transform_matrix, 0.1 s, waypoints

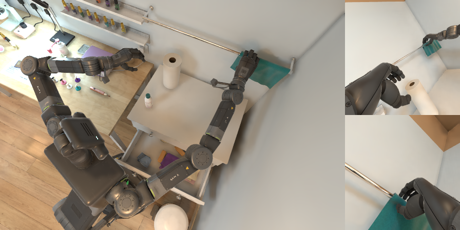R 854 -160 731, 89 29 -34, 32 11 94, 19, tips 15 30 124, 21 64 125, 4 64 125, -12 61 122, -28 63 109. L 497 211 658, 61 -30 -73, -72 17 -67, 48, tips 15 -15 124, 21 -78 126, 4 -79 126, -12 -79 122, -28 -81 109. Base. Camera 148 -302 1397, 33 25 -91, 69 -73 5
right matrix: -0.310 0.324 0.894 0.854 0.951 0.107 0.291 -0.160 -0.002 0.940 -0.341 0.731; gripper: 0.019; thumb: 0.015 0.030 0.124; index: 0.021 0.064 0.125; middle: 0.004 0.064 0.125; ring: -0.012 0.061 0.122; little: -0.028 0.063 0.109
left matrix: -0.326 -0.720 0.612 0.497 -0.939 0.174 -0.296 0.211 0.107 -0.672 -0.733 0.658; gripper: 0.048; thumb: 0.015 -0.015 0.124; index: 0.021 -0.078 0.126; middle: 0.004 -0.079 0.126; ring: -0.012 -0.079 0.122; little: -0.028 -0.081 0.109
base: 0.000 0.000 0.000

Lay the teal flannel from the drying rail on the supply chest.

right matrix: -0.308 0.338 0.889 0.855 0.952 0.111 0.287 -0.159 -0.001 0.934 -0.356 0.730; gripper: 0.015; thumb: 0.015 0.032 0.124; index: 0.021 0.061 0.125; ring: -0.012 0.058 0.122; little: -0.028 0.060 0.109
left matrix: -0.326 -0.720 0.612 0.497 -0.939 0.174 -0.296 0.210 0.107 -0.672 -0.733 0.658; thumb: 0.015 -0.016 0.124; ring: -0.013 -0.079 0.122
